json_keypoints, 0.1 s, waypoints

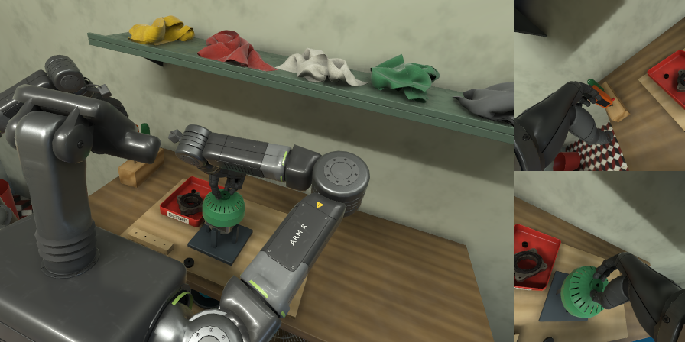R 453 -35 200, 2 -1 -100, 94 -34 2, 23, tips 15 28 124, 24 65 125, 6 67 125, -10 43 56, -22 42 51. L 501 377 254, 0 0 -100, -100 0 0, 69, tips 15 -5 124, 21 -89 125, 5 -89 125, -12 -89 122, -27 -91 109. Base. Camera -126 -300 711, 79 24 -56, 36 -93 11
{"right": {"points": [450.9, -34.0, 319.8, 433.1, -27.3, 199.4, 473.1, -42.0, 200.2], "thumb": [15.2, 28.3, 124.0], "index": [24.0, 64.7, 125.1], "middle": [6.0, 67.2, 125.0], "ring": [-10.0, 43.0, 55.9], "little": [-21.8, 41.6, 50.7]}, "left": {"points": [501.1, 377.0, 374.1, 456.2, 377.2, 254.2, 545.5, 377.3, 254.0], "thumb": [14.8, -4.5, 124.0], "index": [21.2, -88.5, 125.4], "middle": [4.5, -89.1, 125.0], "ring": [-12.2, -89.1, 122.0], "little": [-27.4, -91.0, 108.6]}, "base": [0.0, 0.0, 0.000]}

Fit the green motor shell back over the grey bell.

{"right": {"points": [453.0, -35.6, 312.5, 440.1, -30.7, 192.5, 466.7, -40.3, 192.6], "thumb": [15.9, 42.5, 120.0], "index": [23.1, 59.1, 122.8], "middle": [5.9, 59.0, 122.0], "ring": [-10.2, 43.2, 55.7], "little": [-21.3, 41.3, 51.0]}, "left": {"points": [500.7, 377.3, 374.1, 455.7, 377.8, 254.1, 545.6, 377.8, 254.0], "thumb": [14.4, -4.3, 123.9], "index": [21.0, -88.7, 125.0], "ring": [-12.1, -89.8, 122.0], "little": [-27.7, -91.0, 108.6]}, "base": [0.8, -0.1, -0.001]}
